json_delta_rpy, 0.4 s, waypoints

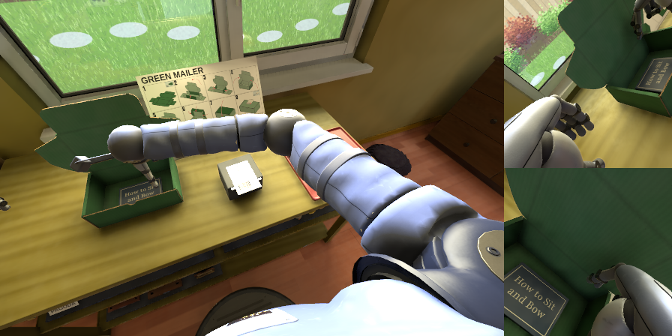R 570 131 116, 1 1 -100, 99 12 1, 96, tips 15 -11 123, 23 103 125, 6 105 125, -10 40 64, -21 39 58. L 512 470 154, 18 -11 -98, -85 48 -21, 40, tips 15 -19 125, 21 -74 126, 4 -74 126, -13 -75 121, -28 -76 110. Base. Head -20 52. Camera 121 -26 588, 58 -21 -78, -34 -94 0

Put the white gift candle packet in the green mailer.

{"right": {"position": {"x": -20.3, "y": -156.9, "z": 1.1}, "rotation": {"roll": -0.3, "pitch": 0.2, "yaw": 15.5}, "thumb": {"thumb_x": 0.1, "thumb_y": 0.2, "thumb_z": 0.0}, "index": {"index_x": 0.0, "index_y": 0.8, "index_z": -0.4}, "middle": {"middle_x": 0.0, "middle_y": -0.4, "middle_z": -0.1}, "ring": {"ring_x": 0.0, "ring_y": 0.0, "ring_z": 2.0}, "little": {"little_x": 0.2, "little_y": 0.1, "little_z": 0.7}}, "left": {"position": {"x": -0.1, "y": 0.0, "z": -0.1}, "thumb": {"thumb_x": 0.1, "thumb_y": -0.1, "thumb_z": 0.0}, "index": {"index_x": 0.0, "index_y": -0.1, "index_z": 0.0}, "middle": {"middle_x": 0.0, "middle_y": -0.4, "middle_z": 0.1}, "ring": {"ring_x": 0.0, "ring_y": -0.1, "ring_z": 0.0}, "little": {"little_x": 0.0, "little_y": -0.2, "little_z": 0.0}}}
